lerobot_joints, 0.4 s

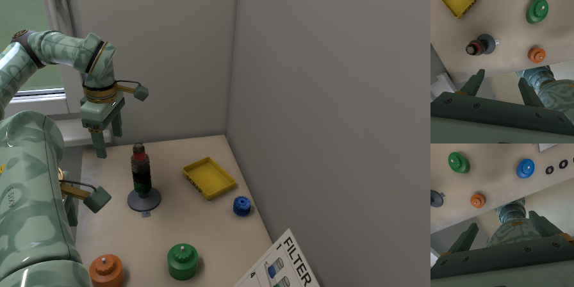R joints 113 3 -80 113 -109 114 -105, 281 47 301, 0 0 -100, 0 -100 0, 110. L joints 149 86 -121 135 153 -128 79, 306 355 281, 0 0 -100, -28 -96 0, 74. Torso joints 334. Base. Camera 478 -309 786, 9 79 -61, 100 -8 5
{"right_j1.pos": 112.8, "right_j2.pos": 3.0, "right_j3.pos": -80.1, "right_j4.pos": 113.3, "right_j5.pos": -108.9, "right_j6.pos": 114.2, "right_j7.pos": -105.5, "right_grip.pos": 100, "left_j1.pos": 148.5, "left_j2.pos": 86.1, "left_j3.pos": -120.8, "left_j4.pos": 135.0, "left_j5.pos": 152.8, "left_j6.pos": -127.9, "left_j7.pos": 79.2, "left_grip.pos": 67, "t1.pos": 334.0, "forward.pos": 0.0, "left.pos": 0.0, "turn_left.pos": 0.0}

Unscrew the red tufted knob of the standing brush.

{"right_j1.pos": 112.8, "right_j2.pos": 3.0, "right_j3.pos": -80.1, "right_j4.pos": 113.3, "right_j5.pos": -108.9, "right_j6.pos": 114.2, "right_j7.pos": -105.5, "right_grip.pos": 100, "left_j1.pos": 142.0, "left_j2.pos": 87.2, "left_j3.pos": -115.4, "left_j4.pos": 129.7, "left_j5.pos": 151.4, "left_j6.pos": -130.3, "left_j7.pos": 25.7, "left_grip.pos": 51, "t1.pos": 334.0, "forward.pos": 0.0, "left.pos": 0.0, "turn_left.pos": 0.0}
